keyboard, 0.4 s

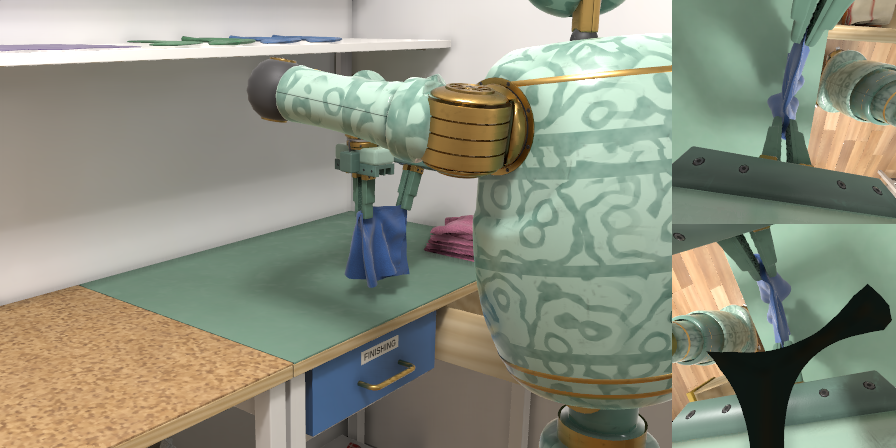R 132 337 1516, -25 95 -21, -64 0 76, 3. L 51 336 1444, 0 100 0, 64 -1 -77, 8. Base. Camera 1312, 0 24 97, 100 0 0

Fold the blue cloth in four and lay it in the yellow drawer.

R> d7 w8 q12 x2 L> d23 s7 q12 x4
